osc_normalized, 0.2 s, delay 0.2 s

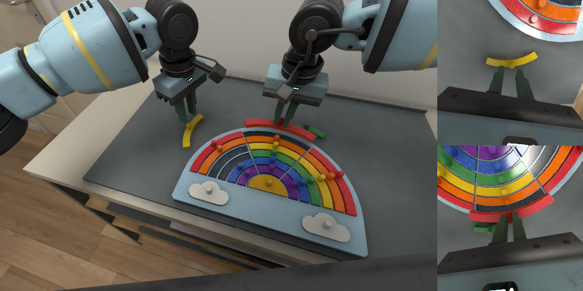R 516 -183 84, 0 0 -100, 39 92 0, 11. L 567 40 74, 0 0 -100, -75 66 0, 24. Base. Head -5 53. Camera 196 -6 421, 60 -5 -79, -9 -100 0

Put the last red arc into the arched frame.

[-0.007, 0.002, -0.058, 0.000, 0.000, 0.000, 1.00, -0.006, 0.007, -0.062, 0.000, 0.000, 0.000, 0.56, 0.000, 0.000, 0.000, 0.000, 0.000]
